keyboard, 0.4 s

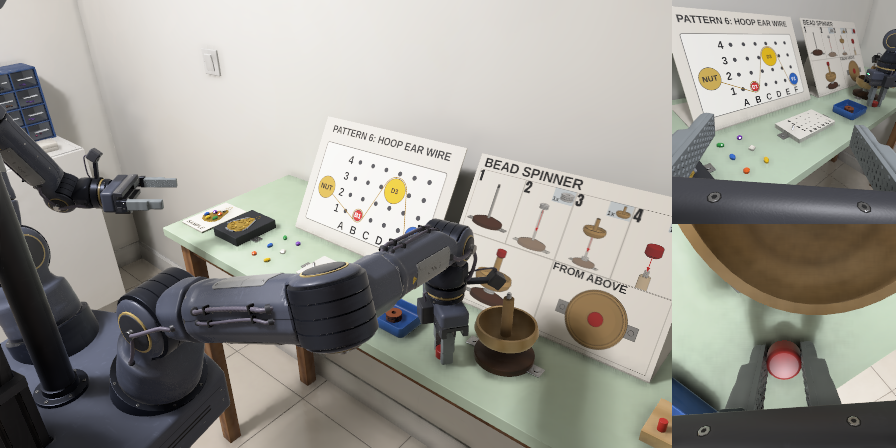R 147 681 791, 0 100 0, 15 0 -99, 26. L -413 494 1142, 100 7 1, 1 -2 -100, 110. Camera 696, -3 46 89, 100 7 0

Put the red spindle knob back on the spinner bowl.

R> r14 x26
